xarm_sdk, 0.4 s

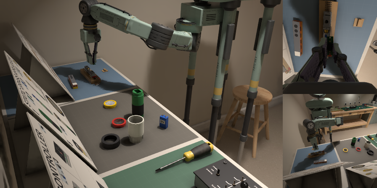R 720 -48 946, 3 -1 -100, -97 -23 -3, 12. Camera 939 1224 1404, -31 -83 -45, -94 35 0
arm.set_servo_cartesian([719.8, -48.4, 946.2, -178.3, -0.7, -76.8])
arm.set_gripper_position(86)

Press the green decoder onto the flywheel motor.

arm.set_servo_cartesian([736.3, -58.1, 922.8, -180.0, -0.2, -81.3])
arm.set_gripper_position(3)
